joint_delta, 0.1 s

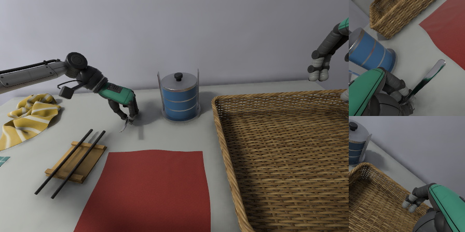R joints 130 56 -85 116 -92 81 -135, 507 -132 221, 0 0 -100, 96 30 0, 51, tips 15 14 124, 24 80 125, 6 80 126, -10 40 66, -22 39 60. L joints -44 105 53 93 131 -65 -67, 518 344 28, 0 1 -100, -31 95 1, 0, tips 16 -46 122, 24 -53 125, 5 -45 122, -10 -43 56, -22 -42 51. Torso joints 143. Base. Head 20 26. Camera 202 31 368, 70 31 -64, 33 -94 -9

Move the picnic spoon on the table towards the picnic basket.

R500500500500500500500501t500500500r500500499l500500500 L496499497502500507496500t500494497i498506498m500501500r500500500l500500500 B500500500 E500501
